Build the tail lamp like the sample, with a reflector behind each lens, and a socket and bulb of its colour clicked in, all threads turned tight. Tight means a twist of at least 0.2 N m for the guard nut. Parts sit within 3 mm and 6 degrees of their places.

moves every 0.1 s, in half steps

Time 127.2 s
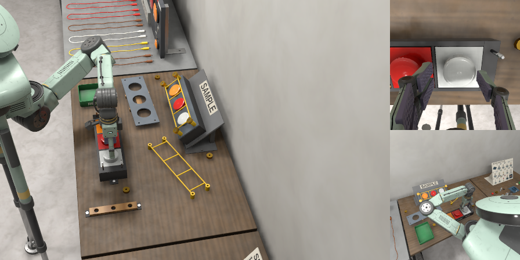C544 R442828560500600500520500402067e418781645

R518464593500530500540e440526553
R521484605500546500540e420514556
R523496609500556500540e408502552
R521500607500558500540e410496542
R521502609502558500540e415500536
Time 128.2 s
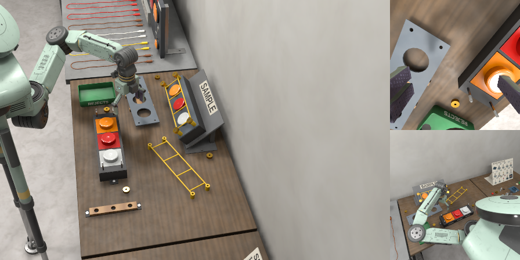C544 R452826616500600499430499428120e379784664

R523502609502558498500e462494504
R523504611502558500500e472506505
R523512609502554500500e482516507
R523526605502546500500e486504503
R520544593502530498500e486504503
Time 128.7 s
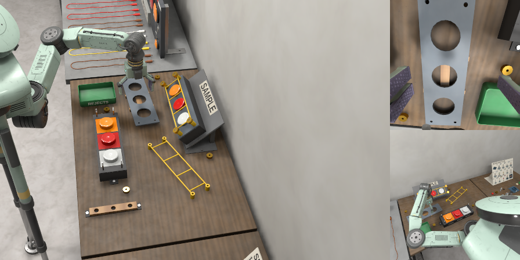C544 R458830645499600500406499467120e372786665

R515566573502514498500e490522506
R510574544
R505570520
R502548504
hold
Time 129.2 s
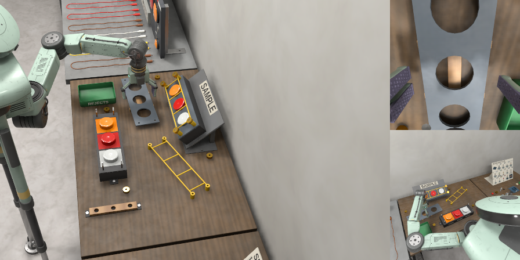C544 R460845653500600500405500470120e371793667

R500506500
R500500500
hold
R502504498
R500514498
R500518500
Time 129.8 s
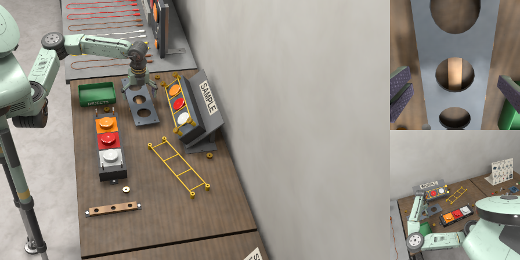C544 R460847653500600500405500470120e371794667

R500518502
R500512500
hold
hold
hold
R500500500500500500474
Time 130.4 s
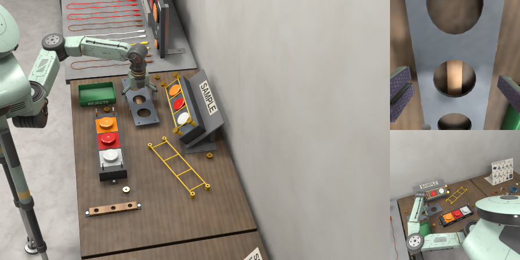C544 R460849653500600500405500470120e371796667

hold
hold
hold
hold
hold
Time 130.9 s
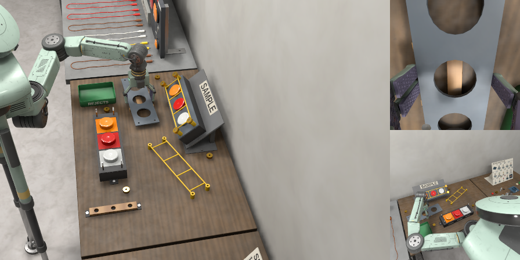C544 R460849653500600500405500470104e371796667

hold
hold
R500484500e500486498
R500458498e500474496
R497430486e506460492
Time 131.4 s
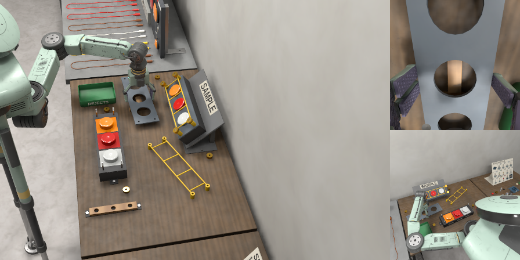C544 R460846653500600500405500470104e371793667

R495412468e506454490
R492412444e507452488
R487430423500502500500e506462490
R482450407500504500500e510468490
R480466399498504502500e516472489
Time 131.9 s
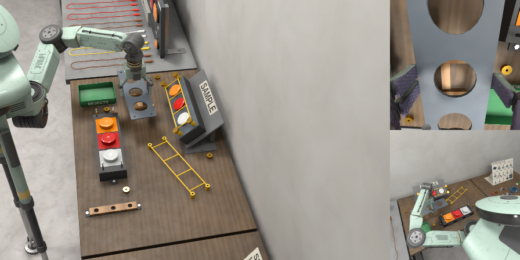C544 R457827637501600501404501471104e372783664

R481478397498504502500e522474489
R481482395498506500500e524476489
R479482391500506500500e529472487
R479482391e537470482
R481484395498504502500e541470480
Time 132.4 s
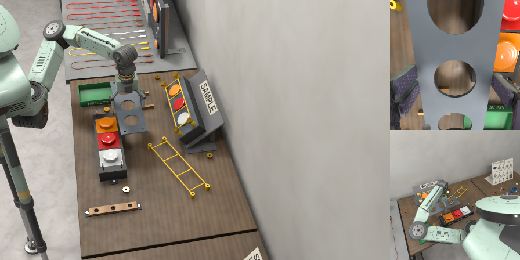C544 R452822609500600501403501474104e379775660

R481486393e547474478
R481494397498504500500e563502483
R482508399e569510483
R487524421e555506484
R492538454498502500500e532504489
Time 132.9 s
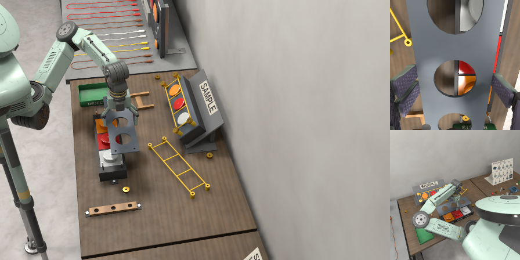C544 R447823583500600501403500477104e394773655

R497536482
R500520496
R500504498500500500500
hold
hold
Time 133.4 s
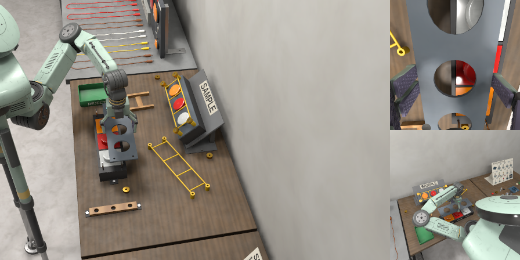C544 R447828581500600500403500478104e396774655

R478500497
R454502494
R448502490
R458502492
R474502495e486496503
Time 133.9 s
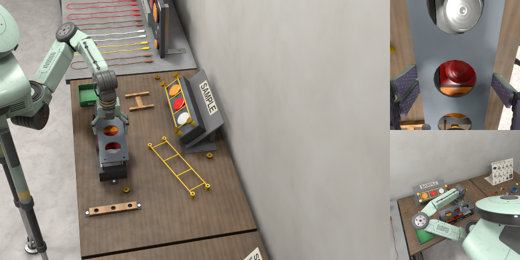C544 R438828579501600500403501478104e392774657

R486502499
R494506500
R498512500
R500514500
R500512498
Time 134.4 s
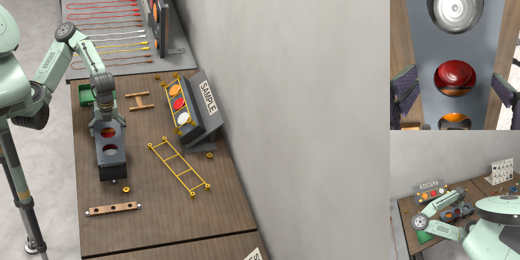C544 R436831579500600500403500477104e391775657

hold
R500502500
hold
hold
R500512500
R500526500
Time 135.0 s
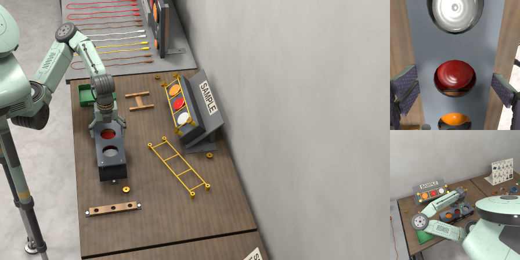C544 R436833579500600500403500478104e391776657

R500534500
R500532500e502506502
R498524500
R500512500
R500504500
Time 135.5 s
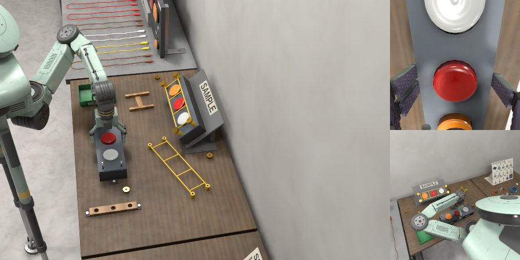C544 R436841579500600500403500478104e392778658

hold
hold
R498502500500500500512
hold
hold
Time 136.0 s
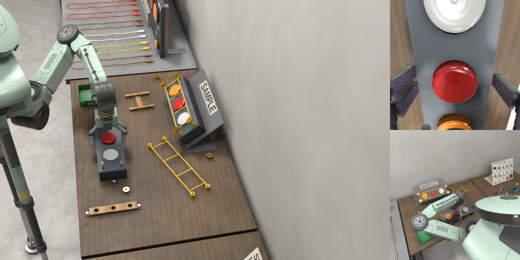C544 R436841579500600500403500478112e392778658

hold
R502494500
R504472498
R512450495
R540446488500496500500e541504486
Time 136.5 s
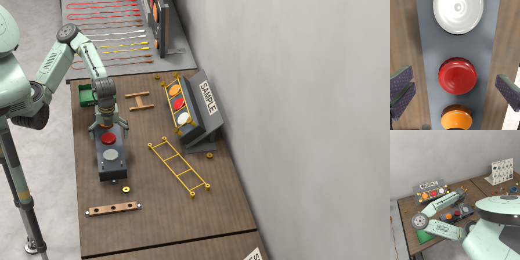C544 R437834578501600500403501477116e392776657

R569454479500490502480e567502473
R591472472500486502500
R595488470500484500500
R597498468500480498500
R601504468500480498500e580520454
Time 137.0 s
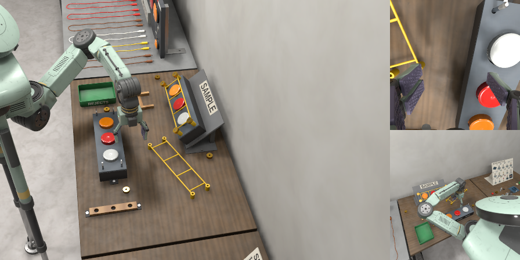C544 R461829571499600500407499463096e411775648

R599508470502480498500e576528455
R599510470500480498500e568516449
R601508470500480498500e560504443
R601508470500480498500e557504439
R599512470502482498500e555508438
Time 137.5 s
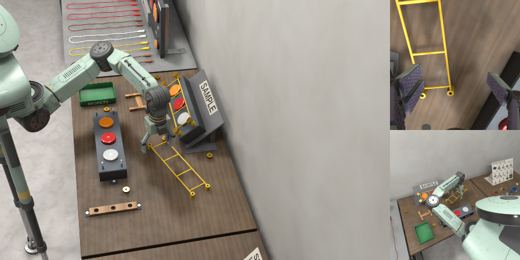C544 R488831563499600500415499447096e429780634

R599518470502482498500e553512436
R587530472500488496500e546518444
R575544477500494496500
R547552486
R520550493
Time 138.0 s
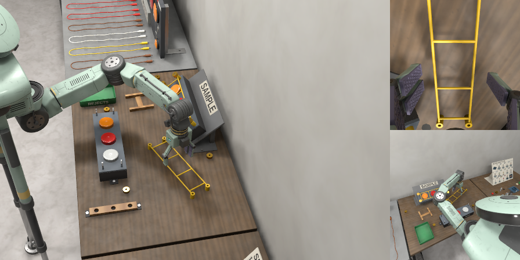C544 R505840557499600500419500441096e441785620

R506532500
hold
hold
hold
R500514500
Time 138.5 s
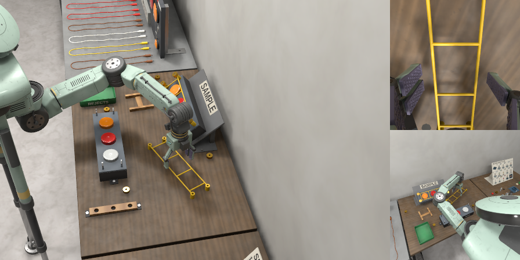C544 R506843557500600500419500441096e441787620

R500528498
R498528498e500510504
R498516500e500502502
R500508500
R500504500
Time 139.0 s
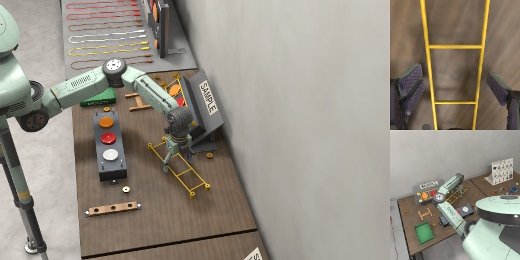C544 R506848557500600500419500441096e441789621

hold
hold
R500500500500500500472
hold
hold
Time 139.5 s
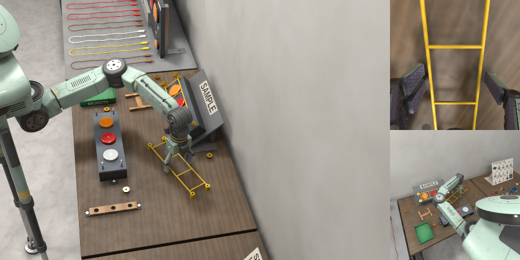C544 R506848557500600500419500441086e441789621

hold
hold
hold
hold
hold
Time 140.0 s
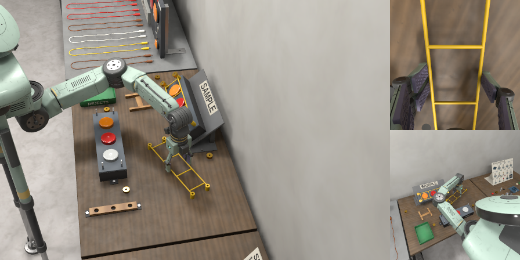C544 R506848557500600500419500441076e441789621

R500494500
R500472500
R500442500
R500412500e493458488
R498394500e489444484
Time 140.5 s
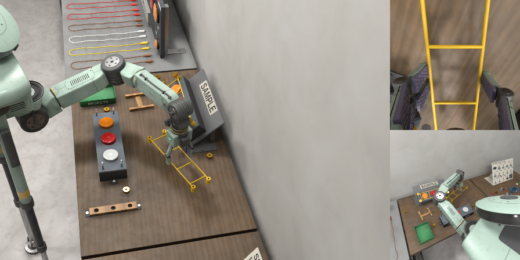C544 R506835557500600500419500441076e441785620

R486392503e484446493
R468402509e478456507
R443422519500506500500e465460530
R419446528500514502500e452470552
R405472530500518502500e447484564
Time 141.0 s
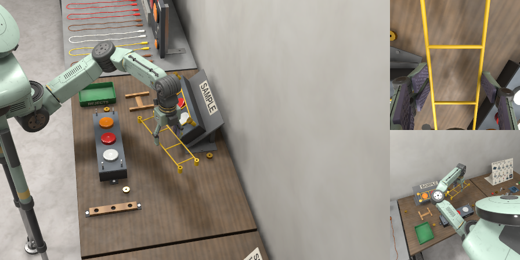C544 R492814561501600500415501447076e433773625

R397490533500520502500e443494569
R395504535500520502500e441502569
R395508535500520502500e441508567
R395508533500520502500e443512561
R393508533500520504500e439514559
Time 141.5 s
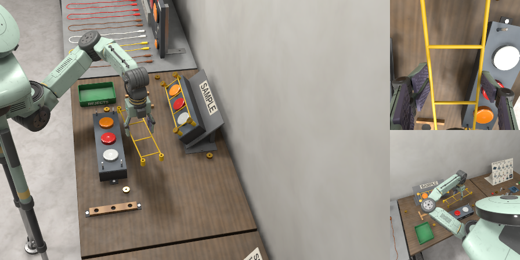C544 R465815570501600500407501463076e417773642

R393508535500522504500e436518557
R397508533500520502500e438520551
R401512530500516502500e438524549
R409516530500512502500e442526543
R433526521e455526532
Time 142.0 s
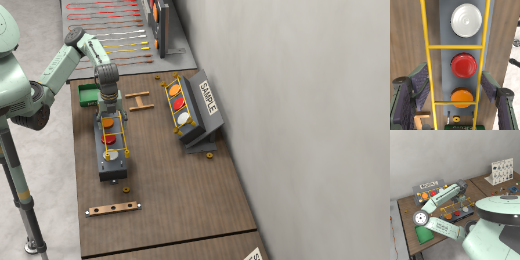C544 R439819578501600501403502477076e400779655

R460530512e473522521
R480522505e488516511
R494508502498502502500e496508504
hold
R500498500500500500500
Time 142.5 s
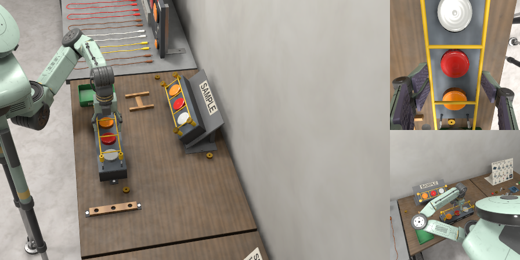C544 R436823579500600500403500478076e397782658

R500498500
hold
R502504500
R502508500
R500512500
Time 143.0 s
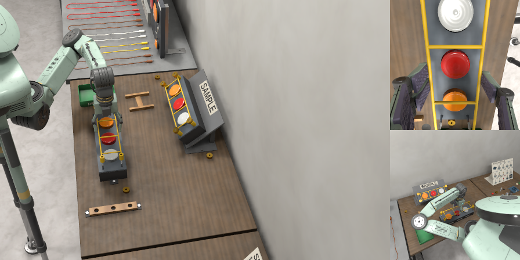C544 R436824579500600500403500477076e397782658

R500516500
R500516500
R500514500
hold
hold
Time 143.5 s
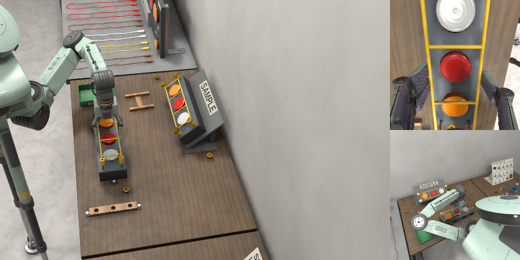C544 R436827579500600500403500477076e397785658

hold
R500510500
R500522500
R498530500
R500528500
R500520500
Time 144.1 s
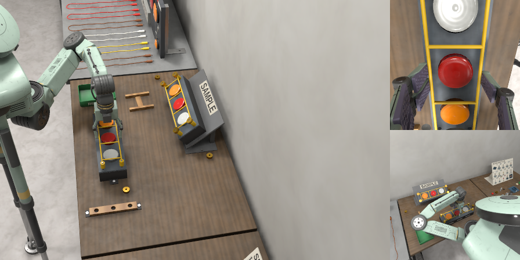C544 R436833579500600500403500477076e397787659

R500512500
R500506500
hold
hold
R500502500500500500512
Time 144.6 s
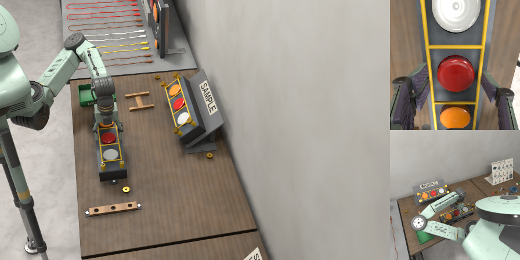C544 R436834579500600500403501477076e397788659

hold
hold
hold
hold
hold
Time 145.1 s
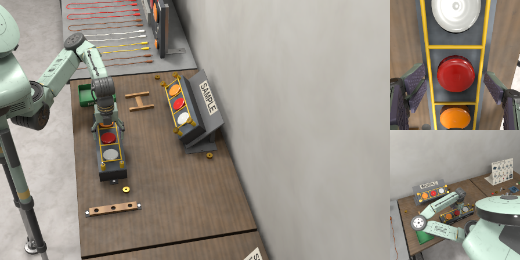C544 R436835579500600500403500477088e397788659

R498486504e492488500
R497460512e484480501
R494448536e458482510
R487456569e415480522
R482468597500500502460e379476525
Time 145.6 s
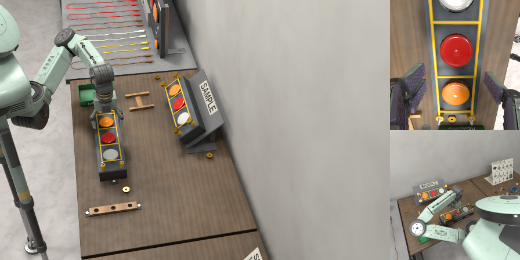C544 R434825589501600500403501477088e388785662

R481476607500500500460e373486520
R481482607500500500460e378494511
R481486607500500500465e386492501
R481490607e391484491
R481496609e405494488
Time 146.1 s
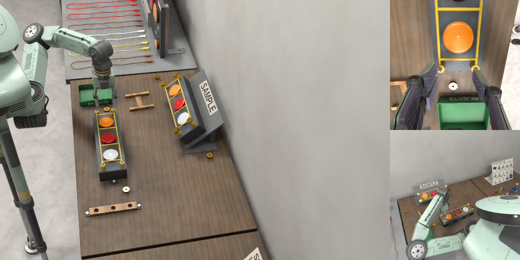C544 R429821617500600499403500477050e356782664

R482514603e415494486
R484540595e432512491
R487566573e452532498
R494586540e472550507
R497590516e486548509
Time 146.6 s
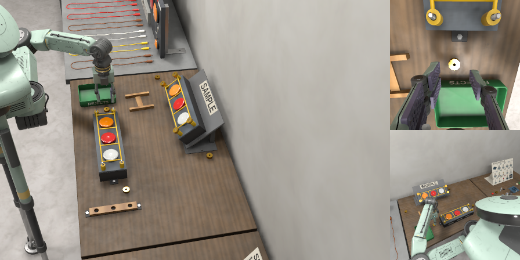C544 R425836636500600499403500477046e340788662

R500574502e496532506
R500548500e496522504
hold
R500504500
hold
hold
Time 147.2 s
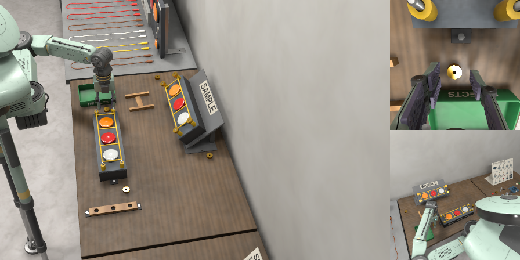C544 R425845636500600500403500477045e339793663

R502514500
R502526500
R500526500
R500518500
R500508500
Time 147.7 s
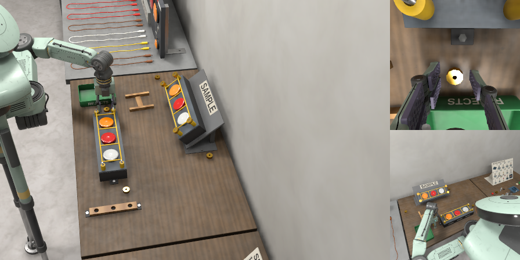C544 R425849636500600500403500477046e339796664

hold
hold
R500500500500500500471
hold
hold
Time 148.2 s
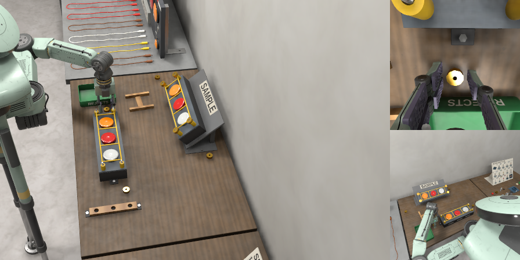C544 R425850636500600500403500477034e339796664

hold
hold
hold
hold
R500500500500500500492
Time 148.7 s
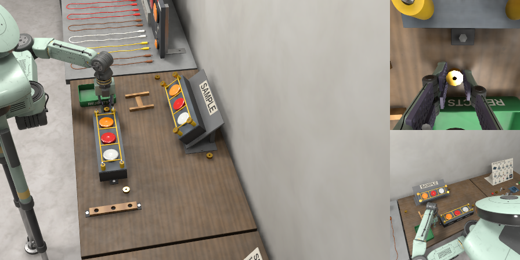C544 R425850636500600500403500477024e339796664

R500494498
R498468496
R498442494500494500500e500466494
R497432488500466500500e499446488
R495436482500434502500e497434484
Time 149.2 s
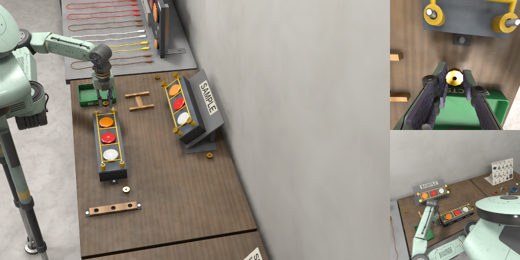C544 R425838634500600500407500462023e339790663

R495446480500410502500e493428478
R495456480500398500500e489430474
R493466480500396500500e493462484
R493470480500396500500e498478490
R495472480498394500500e500486494
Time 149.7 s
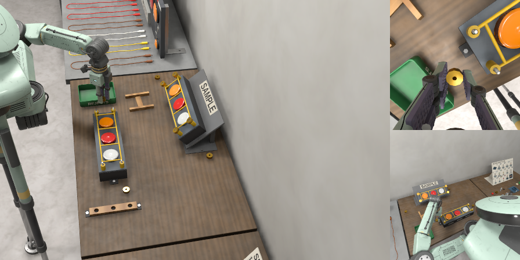C544 R423828629500600501474501403023e338776658

R495470480498394500500e504494498
R495472480500394500500e502486494
R495476480500394502500e502480492
R495476480500392502500e504486496
R495476480500394500500e504494498
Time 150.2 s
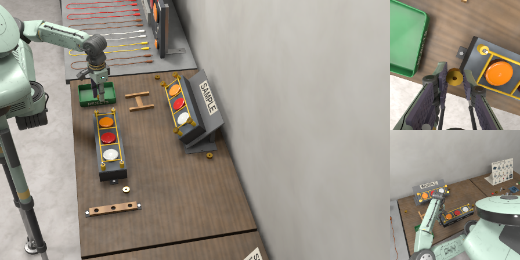C544 R422821624500600500564500423023e338772656

R495476480500394500500e506500502
R493476480500396500500e504492498
R495478480498394500500e502486494
R493480480498394500500e502486492
R495480480500394500500e506496500
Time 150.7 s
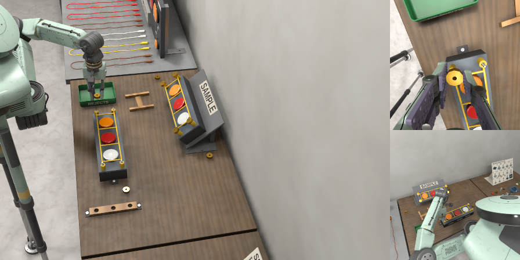C544 R420815618500600500600500507023e339770655

R495484480500402502500e506494500
R493500476500426502500e506498502
R493514476500458500500e502502502
R495514484500482500500
R498506496
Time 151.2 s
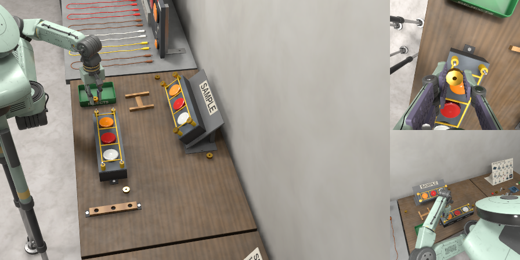C544 R419816613500600500586500551023e340769655

hold
hold
R502522500
R502544500
R502548500
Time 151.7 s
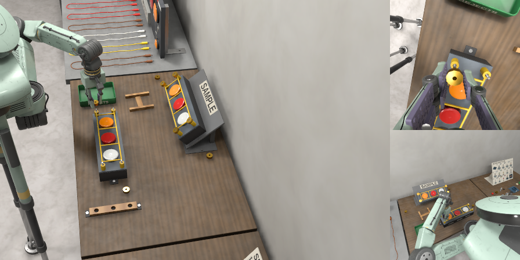C544 R419822614499600500586500551023e340770656

R500536500
R500526500
R500522500
R500520500
R500516500
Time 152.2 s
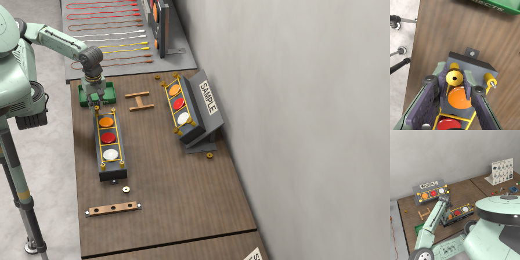C544 R419828614500600500586500551023e341773657

R500510500
hold
hold
R500502500500550498500
R500502500500600498500
R500500500498622500500e534576535
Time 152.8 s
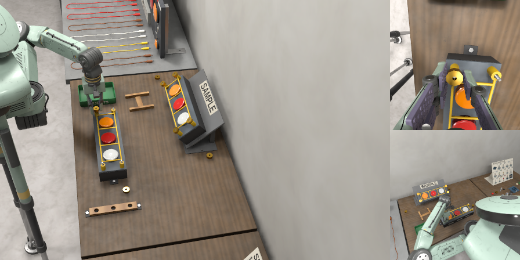C544 R419829614500600500598500519023e343780661

R500500500498624500500e525550521
R500500500500626500500e510522510
R500500500500626498500e504516506
R500500500500626498500e502508502
R500500500500622500500e498496500
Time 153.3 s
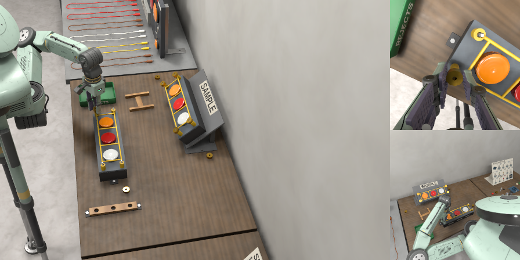C544 R419829613500600500560500420023e347787664

R500500500500624500500e494492498
R500500500498624500500e498500500
R500500500498624500500e500506502
R500500500498626498500e500506500
R500500500498626498500e498504500
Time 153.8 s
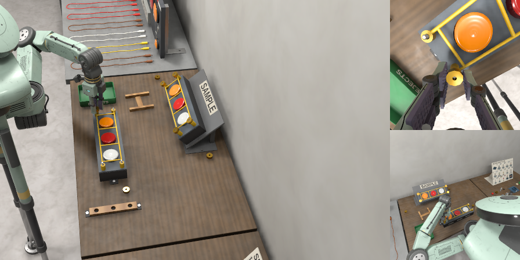C544 R419829613500600501454500411023e347787664

R500500500498624500500e498500500
R502500500498624500500e496498500
R502500500498624500500e502506502
R502500500500626500500e502506504
R502500500500624500500e498496500
